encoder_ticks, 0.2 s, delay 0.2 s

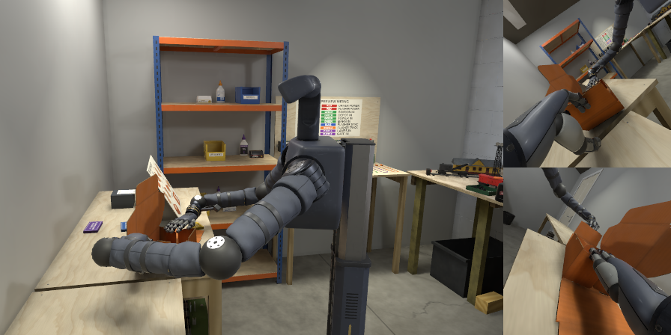R joints 26 43 -34 80 119 -63 -80, 508 -173 8, 4 55 -84, 21 81 54, 28, tips 50 105 74, 27 143 97, 4 153 102, -17 145 98, -40 123 85. L joints 56 49 -62 72 139 -72 -89, 540 191 101, -2 -53 -85, 3 85 -53, 59, tips 15 -10 125, 24 -84 126, 7 -84 125, -10 -40 66, -22 -39 59. Torso joints 716. Base. Camera 145 1227 607, 7 -98 -20, -100 -7 1
2348,2536,1663,2960,3404,1326,1138,28,50,105,74,27,143,97,4,153,102,-17,145,98,-40,123,85,2690,2605,1338,2866,3629,1223,1035,59,15,-10,125,24,-84,126,7,-84,125,-10,-40,66,-22,-39,59,716,0,0,2048

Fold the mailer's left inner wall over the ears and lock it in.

2351,2530,1649,2943,3388,1327,1142,31,50,102,79,26,143,97,4,153,101,-17,145,97,-40,116,92,2647,2539,1365,2883,3663,1283,1025,60,15,-10,125,24,-84,126,7,-84,125,-10,-40,66,-21,-39,59,716,0,0,2048
